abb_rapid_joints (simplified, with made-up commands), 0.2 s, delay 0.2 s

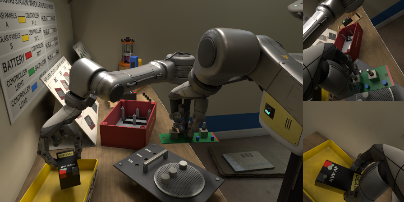R joints 96 5 -72 38 76 -66 45, 808 144 911, -16 7 -98, 97 22 -14, 42, tips 14 22 134, 26 78 136, 7 81 135, -11 47 60. L joints 60 73 -26 134 106 -75 5, 491 185 1013, 0 0 -100, -34 94 0, 8, tips 17 -38 133, 26 -65 135, 7 -60 133, -11 -46 60. Torso joints 579. Base. Camera 615 645 1271, -7 -93 -36, -100 6 2
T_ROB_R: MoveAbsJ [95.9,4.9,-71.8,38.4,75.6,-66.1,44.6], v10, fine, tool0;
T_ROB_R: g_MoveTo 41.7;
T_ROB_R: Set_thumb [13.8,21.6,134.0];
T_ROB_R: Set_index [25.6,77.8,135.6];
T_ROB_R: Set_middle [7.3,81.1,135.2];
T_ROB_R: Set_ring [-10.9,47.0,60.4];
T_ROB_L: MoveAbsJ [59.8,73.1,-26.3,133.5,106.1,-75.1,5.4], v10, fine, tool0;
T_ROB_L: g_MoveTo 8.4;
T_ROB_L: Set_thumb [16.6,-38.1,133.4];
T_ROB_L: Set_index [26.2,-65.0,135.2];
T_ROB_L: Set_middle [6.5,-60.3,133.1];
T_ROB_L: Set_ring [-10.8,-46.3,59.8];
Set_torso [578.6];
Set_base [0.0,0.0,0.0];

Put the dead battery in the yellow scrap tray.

T_ROB_R: MoveAbsJ [95.1,6.0,-72.9,40.7,75.6,-66.1,45.8], v50, fine, tool0;
T_ROB_R: g_MoveTo 27.0;
T_ROB_R: Set_thumb [18.8,65.6,117.0];
T_ROB_R: Set_index [22.9,53.8,128.4];
T_ROB_R: Set_middle [6.2,58.3,127.2];
T_ROB_L: MoveAbsJ [59.9,73.0,-26.3,133.5,106.0,-75.2,5.5], v10, fine, tool0;
T_ROB_L: g_MoveTo 0.0;
T_ROB_L: Set_thumb [9.6,-55.2,127.4];
T_ROB_L: Set_index [22.8,-49.4,129.1];
T_ROB_L: Set_middle [6.5,-60.3,133.0];
T_ROB_L: Set_ring [-10.8,-46.2,60.1];
